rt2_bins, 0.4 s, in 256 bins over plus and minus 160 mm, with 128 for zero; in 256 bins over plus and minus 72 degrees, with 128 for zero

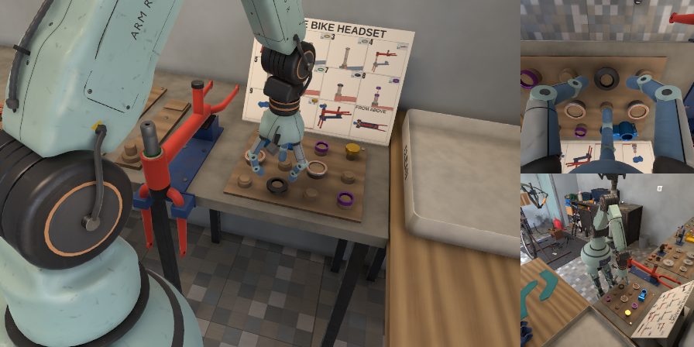R 409 -102 69, 0 0 -100, 37 93 0, 63, tips 0 -40 147, 34 20 147, -34 20 147. Base. Camera -195 -296 598, 70 28 -66, 40 -92 4

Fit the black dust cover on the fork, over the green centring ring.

0 128 128 124 128 128 128 142 128 128 128 128 128 128 128 128 128 128 128 128
